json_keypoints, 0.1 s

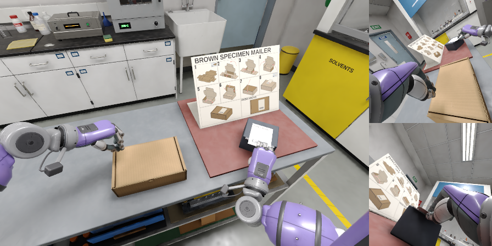R 396 -376 90, 68 -63 -37, 27 -25 93, 0, tips 15 44 124, 16 54 125, 6 45 63, -10 43 56. L 499 84 134, 12 -23 -97, -45 85 -26, 0, tips 15 -41 125, 21 -51 126, 4 -50 125, -12 -51 122. Base. Head -17 46. Camera 144 -24 561, 67 -21 -72, -30 -96 0
{"right": {"points": [314.2, -300.5, 134.6, 393.5, -373.4, 80.9, 398.9, -378.5, 99.5], "thumb": [15.2, 43.8, 123.6], "index": [16.3, 53.9, 125.4], "middle": [6.4, 45.0, 62.5], "ring": [-9.9, 42.8, 55.9]}, "left": {"points": [485.1, 112.3, 250.1, 494.9, 93.0, 131.6, 504.0, 75.9, 136.8], "thumb": [14.6, -41.3, 124.7], "index": [21.3, -51.2, 125.8], "middle": [4.4, -50.0, 124.9], "ring": [-12.4, -50.7, 121.6]}, "base": [0.0, 0.0, 0.000], "head": [-0.301, 0.800]}

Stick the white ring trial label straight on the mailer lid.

{"right": {"points": [304.0, -291.2, 138.7, 383.2, -363.8, 84.3, 388.8, -369.0, 103.1], "thumb": [18.2, 68.6, 111.6], "index": [21.4, 26.4, 110.6], "middle": [6.4, 44.9, 62.3], "ring": [-9.8, 42.0, 56.3]}, "left": {"points": [485.1, 112.2, 250.0, 494.9, 92.9, 131.5, 504.0, 75.9, 136.7], "thumb": [14.7, -44.4, 123.6], "index": [21.1, -47.8, 124.7], "middle": [4.5, -48.9, 124.4], "ring": [-12.4, -51.3, 121.6]}, "head": [-0.300, 0.800]}
